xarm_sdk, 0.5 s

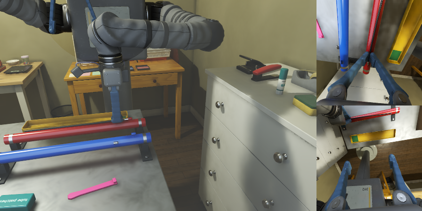R 327 -94 318, 0 0 -100, 8 -100 0, 124. L 504 21 74, 0 0 -100, -100 -8 0, 2. Camera 1113 66 390, -90 12 -42, 14 99 -2
right.set_servo_cartesian([326.9, -94.1, 317.8, -179.9, 0.0, 4.8])
right.set_gripper_position(850)
left.set_servo_cartesian([503.8, 20.7, 73.5, -180.0, -0.1, -85.3])
left.set_gripper_position(11)

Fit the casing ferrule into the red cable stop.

right.set_servo_cartesian([326.9, -93.9, 317.8, -179.9, 0.0, 4.8])
left.set_servo_cartesian([502.5, 25.0, 73.4, -180.0, 0.0, -85.3])
left.set_gripper_position(0)
